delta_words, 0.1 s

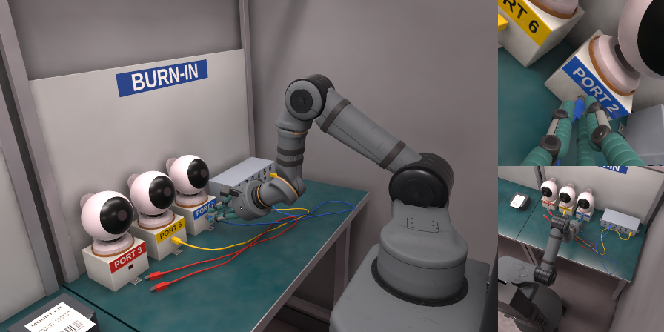R -132 538 995, -70 50 50, -41 -86 30, 16. Base. Camera 593, -2 36 93, 100 5 0

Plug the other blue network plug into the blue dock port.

R left 2 away 2 tipaway 0 close 9 B500500500
